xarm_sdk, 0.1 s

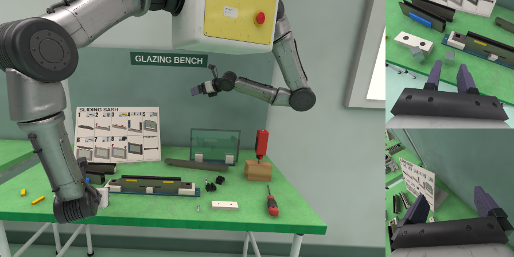R 328 -116 366, 85 40 -34, 42 -91 0, 94. L 31 419 77, 85 -27 -45, -31 -95 0, 35. Base. Camera -591 440 455, 84 -48 -26, -49 -87 4
right.set_servo_cartesian([328.4, -115.7, 365.9, 180.0, -70.1, 25.0])
right.set_gripper_position(850)
left.set_servo_cartesian([31.0, 418.7, 77.4, -179.7, -63.2, -18.1])
left.set_gripper_position(314)
base.move(0.0, 0.0, 0.0)

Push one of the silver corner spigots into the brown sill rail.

right.set_servo_cartesian([328.8, -115.8, 366.0, 179.9, -70.1, 25.1])
left.set_servo_cartesian([44.8, 414.0, 102.3, -179.3, -55.6, -18.8])
left.set_gripper_position(376)
